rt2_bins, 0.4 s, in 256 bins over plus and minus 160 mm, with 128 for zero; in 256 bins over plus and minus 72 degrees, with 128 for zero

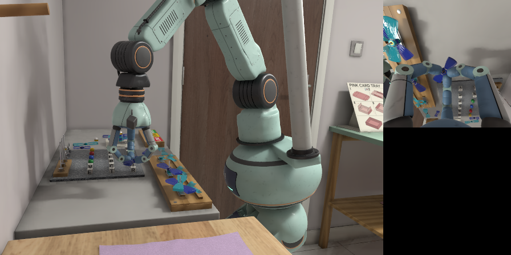R 365 279 80, 1 0 -100, 89 -46 0, 8, tips 0 -19 132, 7 4 133, -7 4 132. Base. Camera 333 1022 314, -15 -97 -19, -99 14 4

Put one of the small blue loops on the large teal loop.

0 66 151 127 128 128 179 245 128 128 128 128 128 128 128 128 128 128 128 128
